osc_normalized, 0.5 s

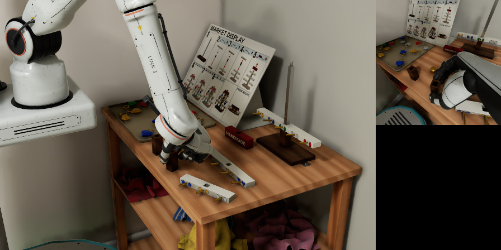R 376 -193 52, -17 55 -82, 95 30 0, 38, tips 21 36 177, 34 97 178, 9 96 178, -14 57 93, -30 56 85. Camera -146 -1335 726, 41 81 -42, 89 -45 -1

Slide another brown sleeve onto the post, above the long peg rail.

[0.000, 0.000, 0.000, 0.000, 0.000, 0.000, 0.59, -0.001, 0.040, 0.000, 0.000, -0.045, 0.000, 0.000, -0.034, -0.003, 0.000, 0.000, 0.000, 0.000, 0.000, 0.000]
